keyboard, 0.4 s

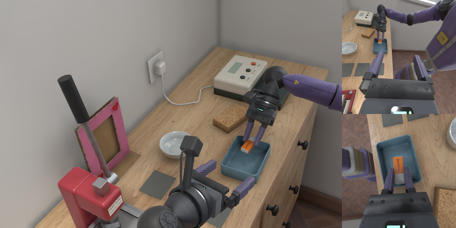R 160 661 698, -42 71 -56, -80 0 60, 21. L 61 476 416, 65 24 73, 76 -8 -65, 68. Camera 727, -5 62 78, 100 9 0

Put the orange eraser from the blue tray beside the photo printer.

R> d59 r12 w58 e16 x7 L> d1
